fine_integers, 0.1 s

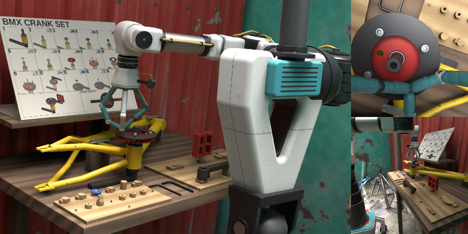R 573 -4 126, 0 0 -100, 4 100 0, 2, tips 0 -6 166, 7 4 167, -8 4 167. Base. Camera -675 800 531, 76 -61 -22, -60 -79 11
57315,-442,12649,706,31395,-2,234,0,-595,16618,711,390,16723,-771,392,16738,0,0,0

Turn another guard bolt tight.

57265,-411,12637,9336,29997,3,0,0,0,16316,-189,-110,16223,229,-108,16238,1,4,1
